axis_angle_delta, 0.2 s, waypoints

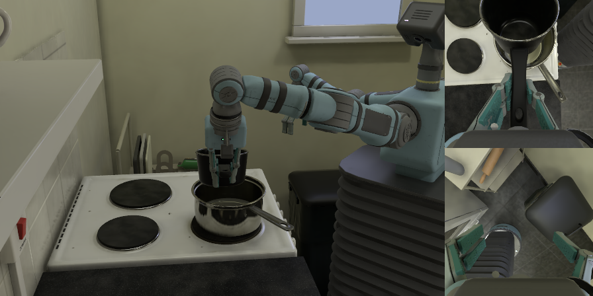R 553 -211 914, 0 0 -100, 0 -100 0, 120. L 246 626 1105, 20 -22 -95, -74 -67 -1, 24. Camera -352 1361 1546, 59 -72 -37, -77 -63 0

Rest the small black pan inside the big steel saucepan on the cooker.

right position: 0.0 0.0 0.0
left position: 0.5 -0.2 -1.7; rotation: 0.37 0.27 -0.89 7.3; gripper: 0.1
